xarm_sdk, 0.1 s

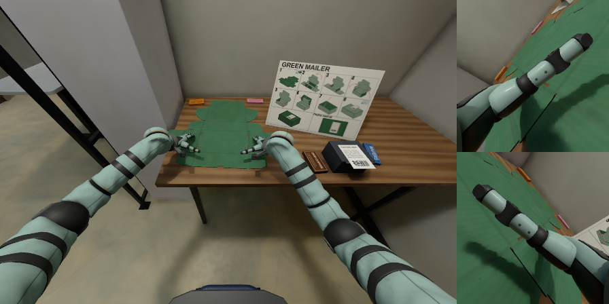R 656 -138 769, 9 1 -100, 99 12 9, 81, tips 103 1 26, 22 120 82, 3 129 86. L 676 192 768, 10 -3 -99, -97 23 -10, 81, tips 103 -2 27, 22 -120 81, 3 -129 85. Base. Head 0 34. Camera 202 0 1278, 68 0 -74, 0 -100 0
right.set_servo_cartesian([656.4, -137.9, 768.8, 174.6, 0.0, 96.9])
right.set_gripper_position(850)
right.move_thumb(102.6, 1.1, 26.1)
right.move_index(22.0, 120.2, 82.1)
right.move_middle(3.2, 128.9, 85.7)
left.set_servo_cartesian([675.7, 192.3, 767.6, -174.2, -0.3, -103.4])
left.set_gripper_position(850)
left.move_thumb(102.8, -1.7, 26.9)
left.move_index(22.3, -120.1, 81.1)
left.move_middle(3.2, -128.8, 85.1)
base.move(0.0, 0.0, 0.0)
head.move(-0.1, 34.1)

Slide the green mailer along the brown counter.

right.set_servo_cartesian([656.0, -137.8, 754.2, 174.5, 0.0, 96.8])
right.move_thumb(102.5, 1.0, 25.9)
right.move_index(22.1, 121.5, 81.3)
left.set_servo_cartesian([674.8, 192.4, 753.0, -174.1, -0.3, -103.4])
left.move_thumb(102.6, -0.3, 26.1)
left.move_index(22.3, -119.9, 81.3)
base.move(0.0, 0.1, 0.0)
